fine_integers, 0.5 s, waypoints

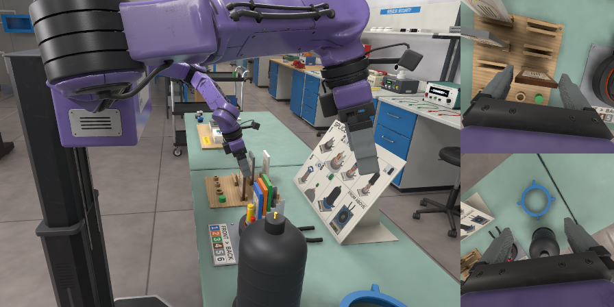R 532 -416 395, 32 -12 -94, -35 -94 0, 94. L 441 140 117, 34 1 -94, 3 -100 0, 83. Base. Camera 250 -860 583, 13 92 -38, 99 -13 2
53170,-41585,39490,29864,-5316,5232,9400,44063,14001,11678,-30906,-493,-5397,8323,0,0,0

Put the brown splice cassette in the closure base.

53189,-41594,39461,29865,-5317,5228,9400,44078,13992,14460,-30909,-495,-5402,6083,0,2,3
